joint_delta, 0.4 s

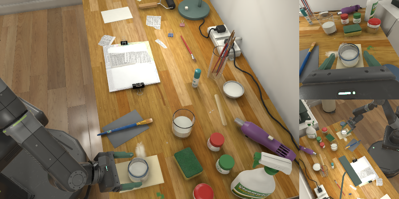R joints 97 47 87 86 45 58, 142 -582 52, 64 -55 -53, -65 -76 0, 92. Torso joints 356. Camera -77 -783 871, 48 30 -82, 53 -85 0

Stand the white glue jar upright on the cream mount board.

R534420531433532564500
